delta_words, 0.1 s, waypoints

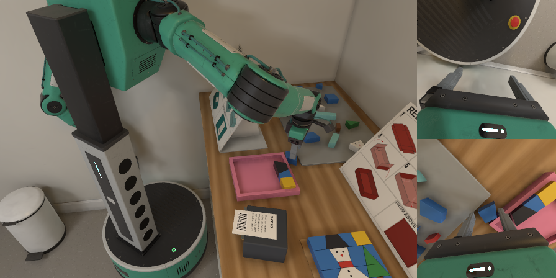R 282 684 748, -1 100 -1, -50 -1 -87, 55. L -520 1126 1123, 0 100 -1, -99 0 -11, 110. Base. Camera 1593, -3 63 77, 100 5 0

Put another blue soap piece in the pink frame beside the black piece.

R down 13 L right 1 B500500500
